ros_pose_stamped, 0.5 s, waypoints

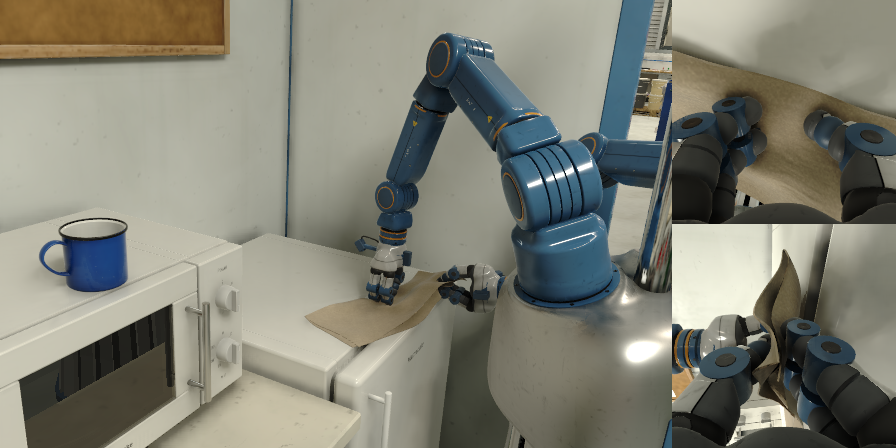R 412 117 889, 68 72 -15, -10 -12 -99, 0, tips 0 -11 117, 16 6 119, -15 8 119. L 438 249 875, -2 2 -100, 70 -71 -3, 30, tips 0 27 116, 15 -26 118, -15 -25 117. Camera -715 722 1426, 91 -27 -31, -27 -96 5
right_pose: {position: {x: 0.4123, y: 0.1166, z: 0.8893}, orientation: {x: -0.707, y: 0.278, z: -0.240, w: 0.604}}
right_gripper: {position: 0.0000}
right_thumb: {thumb_x: 0.0000, thumb_y: -0.0115, thumb_z: 0.1167}
right_index: {index_x: 0.0161, index_y: 0.0061, index_z: 0.1188}
right_middle: {middle_x: -0.0152, middle_y: 0.0075, middle_z: 0.1194}
left_pose: {position: {x: 0.4378, y: 0.2493, z: 0.8747}, orientation: {x: -0.925, y: -0.381, z: 0.006, w: 0.015}}
left_gripper: {position: 0.0298}
left_thumb: {thumb_x: 0.0000, thumb_y: 0.0269, thumb_z: 0.1155}
left_index: {index_x: 0.0151, index_y: -0.0256, index_z: 0.1175}
left_middle: {middle_x: -0.0151, middle_y: -0.0254, middle_z: 0.1172}

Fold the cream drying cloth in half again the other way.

right_pose: {position: {x: 0.4133, y: 0.1175, z: 0.8947}, orientation: {x: -0.707, y: 0.278, z: -0.240, w: 0.604}}
right_thumb: {thumb_x: 0.0000, thumb_y: 0.0054, thumb_z: 0.1051}
right_index: {index_x: 0.0156, index_y: -0.0053, index_z: 0.1125}
right_middle: {middle_x: -0.0153, middle_y: -0.0052, middle_z: 0.1125}
left_pose: {position: {x: 0.4375, y: 0.2505, z: 0.8756}, orientation: {x: -0.925, y: -0.381, z: 0.007, w: 0.015}}
left_gripper: {position: 0.0357}
left_thumb: {thumb_x: 0.0000, thumb_y: 0.0318, thumb_z: 0.1160}
left_index: {index_x: 0.0151, index_y: -0.0295, index_z: 0.1176}
left_middle: {middle_x: -0.0151, middle_y: -0.0293, middle_z: 0.1171}
